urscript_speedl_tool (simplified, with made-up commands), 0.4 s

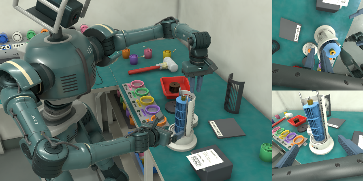R 108 722 912, 53 35 77, 82 0 -57, 110. L 225 614 1023, 0 100 2, -97 0 -25, 17. Base. Camera 871, -1 52 86, 100 2 0

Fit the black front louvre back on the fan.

right: speedl(in_tool([0.000, 0.000, 0.000, 0.00, 0.00, 0.00]), a=5)
right: rq_move(0)
left: speedl(in_tool([-0.079, -0.139, -0.024, 0.00, 0.00, 0.00]), a=5)
left: rq_move(216)
set_base([0.000, 0.000, 0.000])
